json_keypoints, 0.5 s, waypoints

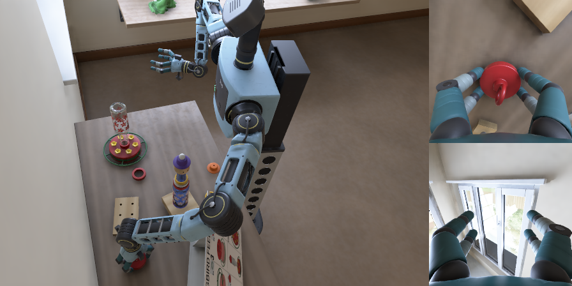R 331 -474 186, 92 -40 0, 40 92 0, 85, tips 18 -51 131, 19 51 131, -19 50 131, -19 -50 131. L 443 430 17, 0 -1 -100, -81 -59 0, 51, tips 19 33 130, 19 -34 131, -19 -35 131, -19 34 131. Base. Camera 343 846 1162, -17 -61 -77, -98 15 10
{"right": {"points": [220.8, -425.7, 185.6, 309.5, -522.1, 185.7, 351.8, -426.2, 185.8], "thumb": [18.3, -50.5, 131.2], "index": [18.6, 50.5, 131.1], "middle": [-18.6, 50.4, 131.1], "ring": [-18.6, -50.1, 131.4]}, "left": {"points": [442.7, 430.9, 136.7, 413.7, 409.2, 16.9, 471.5, 451.2, 16.5], "thumb": [19.3, 33.3, 130.4], "index": [18.6, -34.3, 130.9], "middle": [-18.6, -35.1, 130.9], "ring": [-18.6, 34.3, 130.9]}, "base": [0.0, 0.0, 0.000]}

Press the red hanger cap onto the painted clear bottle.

{"right": {"points": [220.7, -425.8, 185.7, 309.3, -522.3, 185.7, 351.7, -426.0, 185.9], "thumb": [18.3, -50.7, 131.2], "index": [18.6, 50.9, 131.1], "middle": [-18.6, 50.7, 131.1], "ring": [-18.6, -51.1, 131.3]}, "left": {"points": [443.4, 428.9, 194.0, 420.4, 411.6, 74.1, 466.0, 444.7, 73.9], "thumb": [18.6, 6.5, 122.8], "index": [18.6, 6.3, 115.4], "middle": [-18.6, 6.5, 115.3], "ring": [-18.6, -6.4, 115.1]}, "base": [-0.1, 0.1, 0.000]}
